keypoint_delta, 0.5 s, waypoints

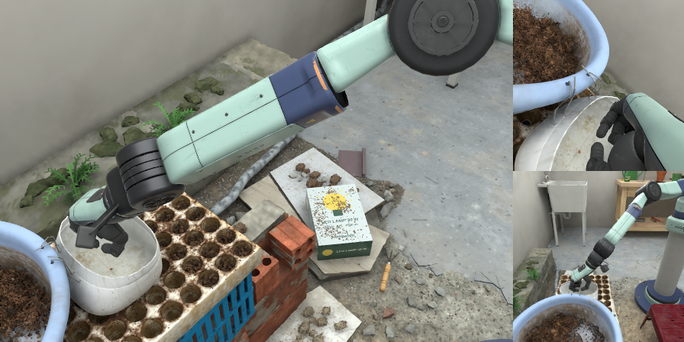R -270 662 500, -6 100 -3, -88 -4 47, 0, tips 18 35 106, 18 58 108, 6 44 74, -10 40 66, -21 39 60. Camera 939, -3 70 71, 100 4 0

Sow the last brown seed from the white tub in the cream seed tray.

R501566503504500498496499502t500500500i500500500m500500500r500500500l500500500
